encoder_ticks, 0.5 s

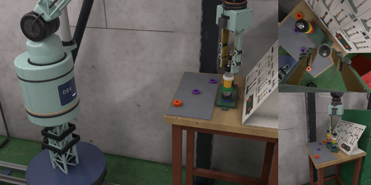R joints -11 44 80 0 57 -44, 910 177 1052, 0 0 -100, 82 -57 0, 57. Torso joints 144. Base. Camera 1267 -1086 1653, -47 73 -49, 86 51 -5
1918,2544,2956,2048,2693,1550,57,144,0,0,2048

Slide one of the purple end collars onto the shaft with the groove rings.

1931,2509,3046,2046,2638,1493,57,144,0,0,2048
